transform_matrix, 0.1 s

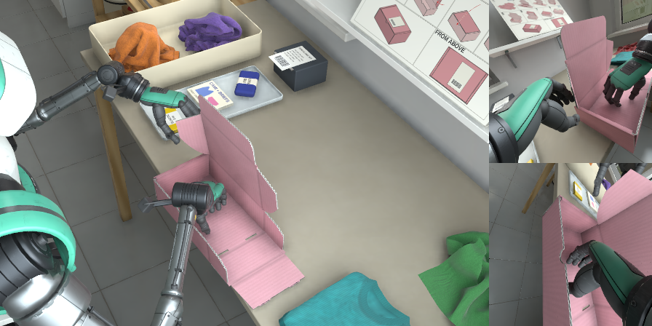R 462 -27 798, 17 -8 -98, 46 89 0, 41, tips 15 17 124, 21 70 124, 4 76 125, -12 77 122, -28 79 109. L 496 146 903, 15 -50 -85, -81 43 -40, 29, tips 15 -25 124, 20 -68 125, 4 -70 125, -13 -70 122, -28 -71 109. Base. Camera 80 -850 1871, 36 61 -70, 87 -50 1
right matrix: -0.870 0.463 0.169 0.462 0.456 0.886 -0.085 -0.027 -0.189 0.003 -0.982 0.798; gripper: 0.041; thumb: 0.015 0.017 0.124; index: 0.021 0.070 0.124; middle: 0.004 0.076 0.125; ring: -0.012 0.077 0.122; little: -0.028 0.079 0.109
left matrix: -0.569 -0.809 0.145 0.496 -0.747 0.434 -0.504 0.146 0.344 -0.395 -0.852 0.903; gripper: 0.029; thumb: 0.015 -0.025 0.124; index: 0.020 -0.068 0.125; middle: 0.004 -0.070 0.125; ring: -0.013 -0.070 0.122; little: -0.028 -0.071 0.109
base: 0.000 0.000 0.000

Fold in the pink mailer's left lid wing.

right matrix: -0.871 0.466 0.159 0.462 0.455 0.885 -0.098 -0.029 -0.187 -0.013 -0.982 0.792; gripper: 0.044; index: 0.021 0.077 0.125; little: -0.027 0.078 0.109
left matrix: -0.429 -0.879 0.207 0.493 -0.826 0.289 -0.484 0.124 0.366 -0.379 -0.850 0.904; gripper: 0.030; thumb: 0.015 -0.024 0.124; index: 0.021 -0.070 0.125; ring: -0.013 -0.069 0.122; little: -0.028 -0.072 0.109
